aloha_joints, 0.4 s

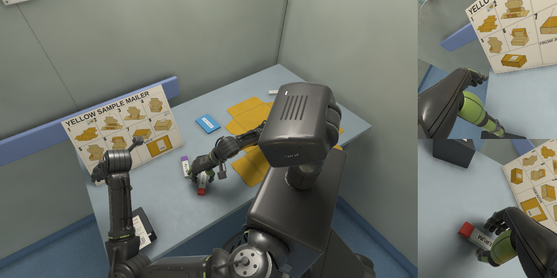R joints 33 35 -51 137 27 -94 45, 360 -76 813, -1 1 -100, 91 41 0, 46, tips 15 17 124, 21 77 126, 4 77 125, -13 78 122, -28 80 110. L joints 67 26 -45 97 39 -100 44, 574 138 958, 0 0 -100, -100 0 0, 96, tips 15 12 123, 21 -106 124, 4 -106 125, -13 -107 122, -28 -104 102. Torso joints 340. Base. Camera 37 365 1687, 35 -56 -75, -87 -48 -5
[1.161, 0.450, -0.782, 1.685, 0.675, -1.744, 0.761, 1.00, 0.015, 0.012, 0.123, 0.021, -0.106, 0.124, 0.004, -0.106, 0.125, -0.013, -0.107, 0.122, -0.028, -0.104, 0.102, 0.569, 0.603, -0.896, 2.392, 0.472, -1.632, 0.786, 0.48, 0.015, 0.017, 0.124, 0.021, 0.077, 0.126, 0.004, 0.077, 0.125, -0.013, 0.078, 0.122, -0.028, 0.080, 0.110, 0.340, 0.000, 0.000, 0.000]

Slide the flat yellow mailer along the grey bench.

[1.161, 0.450, -0.782, 1.685, 0.675, -1.744, 0.762, 1.00, 0.015, 0.012, 0.123, 0.021, -0.106, 0.124, 0.004, -0.106, 0.125, -0.013, -0.107, 0.122, -0.028, -0.104, 0.102, 0.652, 0.567, -0.842, 2.429, 0.568, -1.748, 0.800, 0.47, 0.015, 0.017, 0.124, 0.021, 0.077, 0.126, 0.004, 0.078, 0.125, -0.013, 0.078, 0.122, -0.027, 0.079, 0.110, 0.340, 0.000, 0.000, 0.000]
